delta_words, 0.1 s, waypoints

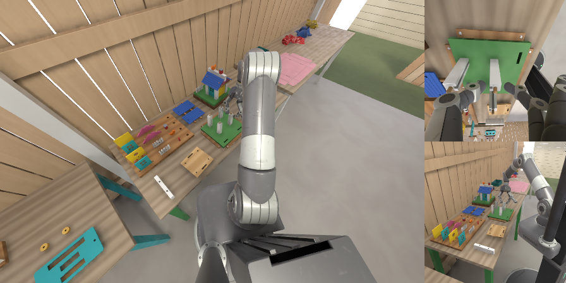R 128 687 659, -20 93 -29, 72 -6 -69, 38, tips 0 -32 176, 30 123 158, 0 29 178, -30 124 158. Base. Camera 813, 0 84 54, 100 0 0

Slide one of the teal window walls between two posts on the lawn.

R left 5 up 29 near 3 close 11t500505500i500501499m500495500r500500499 B500500500
